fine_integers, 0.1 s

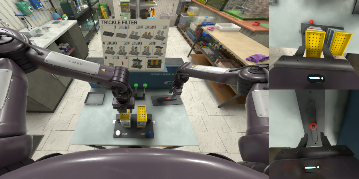R 562 -318 91, 0 0 -100, 100 6 0, 44. L 363 56 209, -1 1 -100, 0 -100 -1, 57. Base. Head 0 52. Camera 132 -2 725, 61 0 -79, 0 -100 0
56237,-31764,9063,21562,22825,-11,4382,36290,5567,20946,-31310,74,99,5732,0,0,0,-3,9093

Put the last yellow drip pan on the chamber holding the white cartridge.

56261,-31750,9055,21565,22827,-9,4382,36340,5584,20382,-31331,75,93,5434,-3,8,-2,-22,9092
